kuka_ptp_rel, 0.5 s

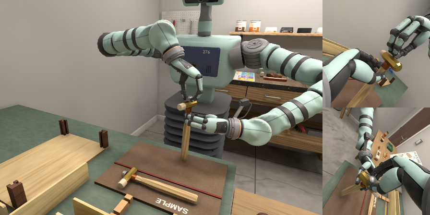R joints 91 36 -64 95 110 -70 22, 456 74 1092, 1 2 -100, 24 97 2, 14, tips 10 25 104, 19 52 105, 5 52 104. L joints 62 66 -85 104 40 39 95, 457 79 1030, -27 -96 -1, -96 27 -12, 10, tips 15 -29 105, 19 -52 105, 5 -50 105. Torso joints 279. Base. Camera 993 223 1260, -86 -39 -35, -42 91 3

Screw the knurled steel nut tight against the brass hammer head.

R: PTP_REL {A1 17.86, A2 -4.59, A3 -17.43, A4 8.25, A5 -15.78, A6 -20.36, A7 86.58}
R: GRIP(0.0)
R: SET_thumb({thumb_x 0.9, thumb_y 0.8, thumb_z 0.0})
L: PTP_REL {A1 -0.01, A2 -0.18, A3 -0.08, A4 -0.25, A5 -0.09, A6 0.08, A7 0.05}
L: GRIP(0.0)
